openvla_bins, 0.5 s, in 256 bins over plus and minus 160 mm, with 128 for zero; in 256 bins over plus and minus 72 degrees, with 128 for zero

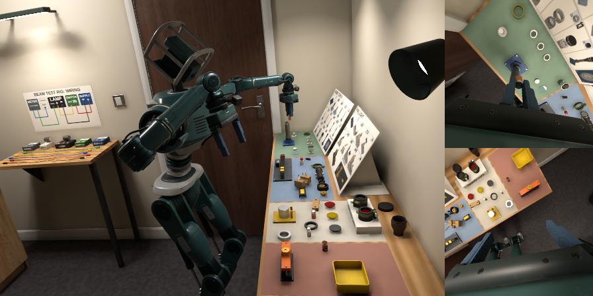R 36 -8 1078, 38 91 18, -47 36 -81, 110. L 394 -198 1997, 13 93 33, 51 23 -83, 15. Base. Camera 723, -14 -93 -34

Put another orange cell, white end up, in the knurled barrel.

128 128 128 128 128 128 255 128 128 130 128 128 128 21 128 128 128
